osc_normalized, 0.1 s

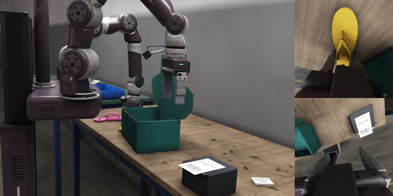R 331 -351 1036, 0 0 -100, 0 -100 0, 94. L 336 186 796, -13 -9 -99, 54 -84 1, 48. Base. Camera -38 -1239 1204, 30 94 -18, 95 -30 3

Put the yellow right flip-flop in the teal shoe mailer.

[0.000, 0.000, 0.000, 0.000, 0.000, 0.000, -1.00, -0.003, 0.002, 0.073, 0.002, 0.003, -0.015, 0.02, 0.000, 0.000, 0.000]
